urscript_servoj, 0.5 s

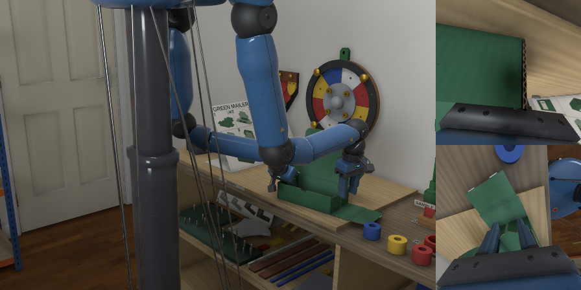R joints -2 7 91 7 -94 -87, 495 -173 102, 8 13 -99, -100 0 -8, 38. L joints -37 -5 85 -40 -60 68, 465 80 44, 63 23 -74, -30 95 4, 15. Torso joints 783. Base. Camera -584 -1170 685, 48 83 -29, 86 -50 0
servoj([-0.0399, 0.1270, 1.5881, 0.1226, -1.6373, -1.5202]) # right
rq_move(153) # right
servoj([-0.6445, -0.0907, 1.4763, -0.7061, -1.0504, 1.1887]) # left
rq_move(215) # left
set_torso([0.783])
set_base([0.000, 0.000, 0.0000])

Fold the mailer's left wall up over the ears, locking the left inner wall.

servoj([0.0667, 0.1990, 1.4581, 0.0505, -1.5928, -1.0445]) # right
rq_move(129) # right
servoj([-0.6288, -0.0879, 1.4163, -0.7238, -0.9961, 1.2330]) # left
rq_move(223) # left
set_torso([0.782])
set_base([0.000, 0.000, -0.0001])
